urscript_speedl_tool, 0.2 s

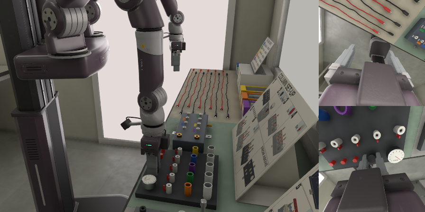R -20 480 669, 0 100 0, -23 0 -97, 25. L 75 313 1264, 0 100 0, 6 0 -100, 94. Base. Camera 1297, 0 38 92, 100 1 0

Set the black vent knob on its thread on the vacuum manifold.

speedl(in_tool([0.007, -0.006, -0.094, 0.01, -0.01, 0.00]), a=5) # right
rq_move(201) # right
speedl(in_tool([0.000, 0.000, 0.000, 0.00, 0.00, 0.00]), a=5) # left
rq_move(0) # left
set_base([0.000, 0.000, 0.00])
